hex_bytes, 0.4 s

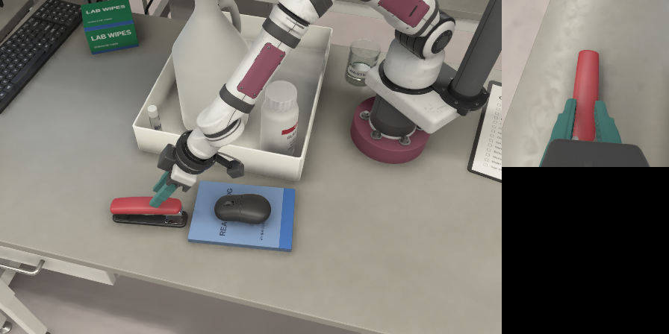R -170 738 499, -52 85 4, 9 0 100, 21. Camera 826, 0 79 61, 100 0 0

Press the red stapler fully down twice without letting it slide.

76F7FE7B68037F7800FFF
